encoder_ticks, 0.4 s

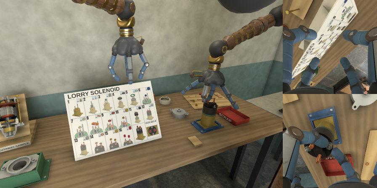R joints 33 83 -118 126 -109 65 -25, 437 -27 138, -8 12 -99, 51 -85 -14, 17, tips 0 -18 163, 144 0 159, 0 19 163, -143 0 160. L joints 78 98 -99 129 -90 78 -49, 505 384 319, 0 0 -100, -17 -99 0, 83, tips 0 51 179, 52 0 179, 0 -51 178, -52 0 179. Torso joints 457. Base. Camera -191 553 569, 86 -28 -43, -32 -95 -3
2428,2989,710,3479,803,2789,1769,17,0,-18,163,144,0,159,0,19,163,-143,0,160,2939,3159,923,3520,1025,2938,1489,83,0,51,179,52,0,179,0,-51,178,-52,0,179,457,0,0,2048

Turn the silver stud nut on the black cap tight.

2418,2956,728,3492,751,2870,1994,17,0,-18,162,146,0,158,0,18,163,-145,0,158,2940,3159,923,3520,1025,2938,1489,83,0,51,179,51,0,179,0,-51,178,-52,0,179,456,0,0,2048
